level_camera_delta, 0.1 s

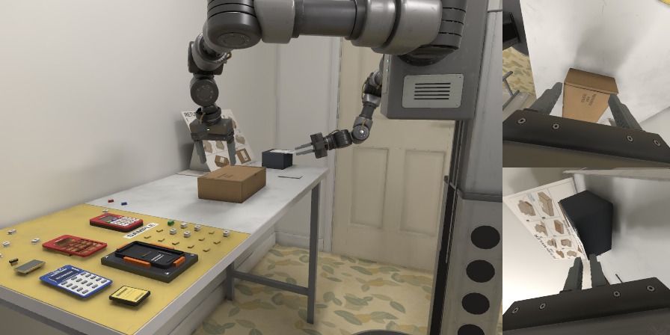R 215 227 1504, -97 26 -1, 26 96 -14, 14. L -97 167 942, 12 94 32, -93 0 36, 85. Base. Camera 308, 0 20 98, 100 0 0

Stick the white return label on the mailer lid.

R487498507500500500500 L500500500 B500500500
